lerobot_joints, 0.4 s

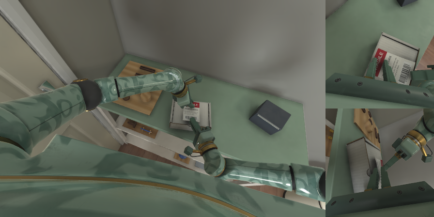R joints 40 32 -109 96 -46 -67 53, 383 -42 84, 83 52 -21, 22 4 97, 8. L joints 50 16 -75 74 77 -60 -5, 477 -22 82, 16 -49 -86, -95 -30 -1, 18. Torso joints 484. Base. Head 15 60. Camera 91 17 664, 48 13 -87, 26 -97 0
{"right_j1.pos": 40.2, "right_j2.pos": 31.9, "right_j3.pos": -109.3, "right_j4.pos": 96.1, "right_j5.pos": -46.4, "right_j6.pos": -66.8, "right_j7.pos": 53.2, "right_grip.pos": 7, "left_j1.pos": 49.9, "left_j2.pos": 15.7, "left_j3.pos": -74.5, "left_j4.pos": 73.8, "left_j5.pos": 77.1, "left_j6.pos": -60.1, "left_j7.pos": -5.1, "left_grip.pos": 17, "t1.pos": 483.6, "forward.pos": 0.0, "left.pos": 0.0, "turn_left.pos": 0.0, "pan.pos": 14.9, "tilt.pos": 60.0}

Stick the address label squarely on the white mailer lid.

{"right_j1.pos": 39.0, "right_j2.pos": 35.4, "right_j3.pos": -111.3, "right_j4.pos": 101.4, "right_j5.pos": -47.1, "right_j6.pos": -70.5, "right_j7.pos": 53.0, "right_grip.pos": 8, "left_j1.pos": 50.1, "left_j2.pos": 15.9, "left_j3.pos": -74.6, "left_j4.pos": 74.4, "left_j5.pos": 77.0, "left_j6.pos": -60.6, "left_j7.pos": -4.3, "left_grip.pos": 17, "t1.pos": 482.5, "forward.pos": 0.0, "left.pos": 0.0, "turn_left.pos": 0.0, "pan.pos": 14.9, "tilt.pos": 60.0}
